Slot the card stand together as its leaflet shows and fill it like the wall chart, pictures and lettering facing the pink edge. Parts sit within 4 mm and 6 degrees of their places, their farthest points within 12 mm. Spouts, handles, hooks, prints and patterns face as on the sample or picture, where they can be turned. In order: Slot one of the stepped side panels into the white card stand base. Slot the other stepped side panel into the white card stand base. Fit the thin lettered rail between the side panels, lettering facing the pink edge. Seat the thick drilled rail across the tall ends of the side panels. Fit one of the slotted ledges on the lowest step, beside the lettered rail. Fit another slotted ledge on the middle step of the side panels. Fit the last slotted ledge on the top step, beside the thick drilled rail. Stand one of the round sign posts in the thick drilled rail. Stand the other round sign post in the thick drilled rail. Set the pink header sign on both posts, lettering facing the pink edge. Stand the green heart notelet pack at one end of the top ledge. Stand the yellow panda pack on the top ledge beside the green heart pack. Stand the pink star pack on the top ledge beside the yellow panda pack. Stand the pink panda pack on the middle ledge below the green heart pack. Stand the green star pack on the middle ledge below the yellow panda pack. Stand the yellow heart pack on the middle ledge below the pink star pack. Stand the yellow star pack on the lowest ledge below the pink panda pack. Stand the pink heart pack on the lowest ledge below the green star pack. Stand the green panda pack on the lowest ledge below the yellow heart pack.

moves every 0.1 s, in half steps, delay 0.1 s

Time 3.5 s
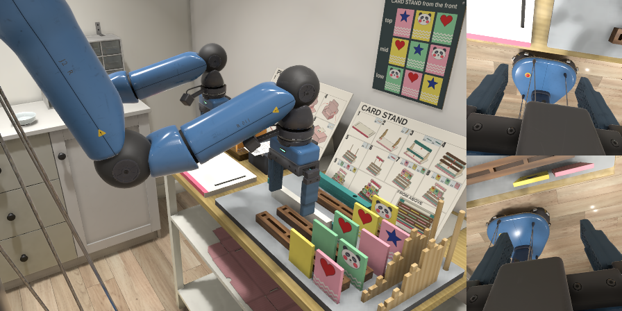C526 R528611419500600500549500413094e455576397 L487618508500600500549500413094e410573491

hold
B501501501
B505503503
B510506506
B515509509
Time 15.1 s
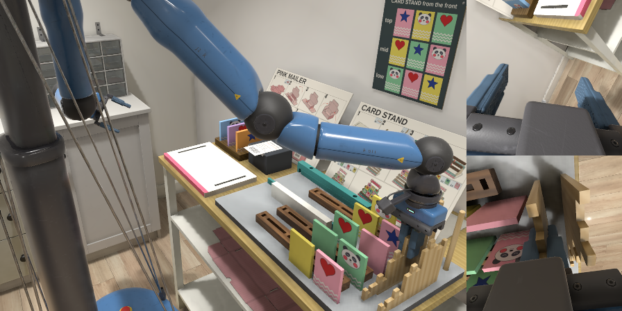C526 R593645419500600500552500415012e517572437 L397638605586550510462576448094e386597530

R498420504
R492406507499500497500
R480406520499500493500
R468416536499500488500
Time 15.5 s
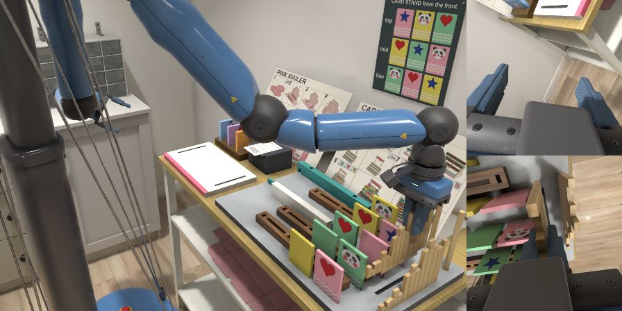C526 R593628420501600499552499415012e514575438 L397638605586550510462576448094e386597530

R454438554498500486500
R442462566499500484500
R431488574500500487500
R429504580502500490500
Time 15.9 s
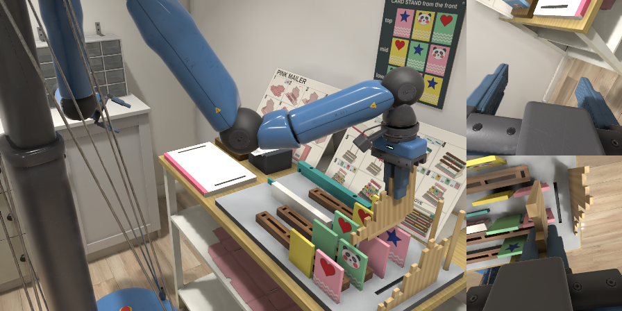C526 R583614431512599498551492415012e502584443 L397638605586550510462576448094e386597530

R429510580
R429512580503500497500
R430514582504500500500
R429514584506500501500
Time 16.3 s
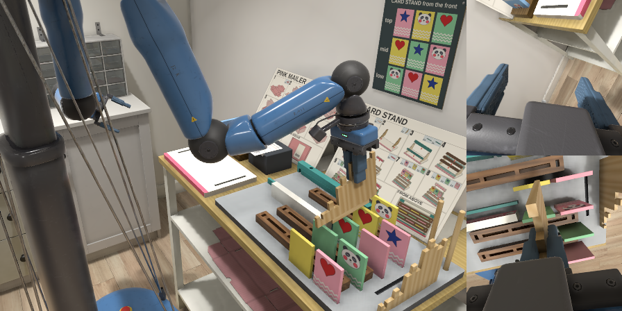C526 R567615449518598499551490414012e485592450 L397638605586550510462576448094e386597530

R429512584
R431512585505498502500
R432512586505498502500
R433514584506500501500
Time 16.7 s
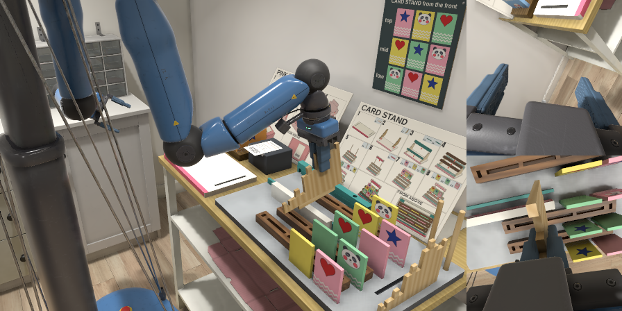C526 R552618467517598502551493414012e471595453 L397638605586550510462576448094e386597530

R432514586507500503500
R432512586507498503500
R434512587505498504500
R433514588504500506500
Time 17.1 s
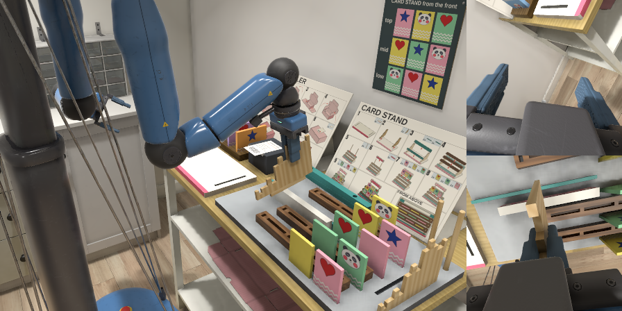C526 R539621484516599506551497414012e461597453 L397638605586550510462576448094e386597530

R435512589506500507500
R435512589503500508500
R435512589503500508500
R437512590503498508500
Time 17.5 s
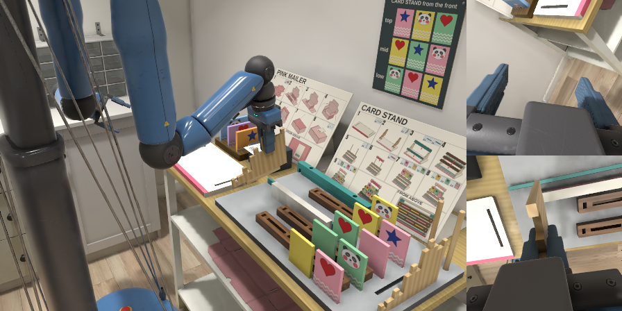C526 R522624506512599508551501414012e459597453 L397638605586550510462576448094e386597530

R439512591501498507500
R439512591499500508500
R439512591497500507500
R439512591498500505500
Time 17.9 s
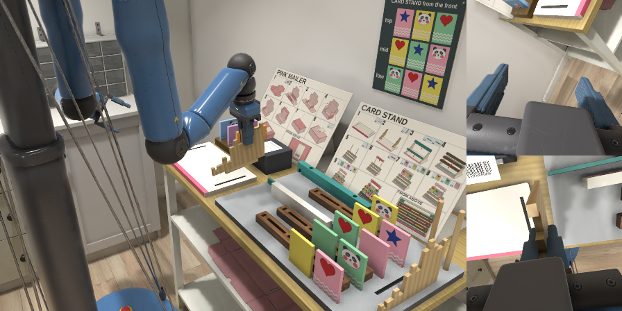C526 R510626523507599509552504415012e462596459 L397638605586550510462576448094e386597530

R440512594498500505500
R441512592495500506500
R443512593493500506500
R444512593494498504500
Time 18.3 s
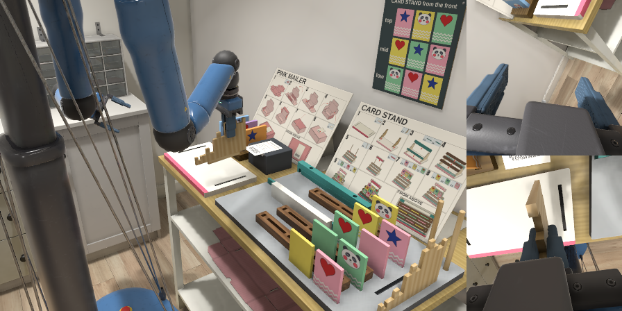C526 R495629545502600505551503414012e465594472 L397638605586550510462576448094e386597530

R444510593495498502500
R446510594497500503500
R446512594
R447514597
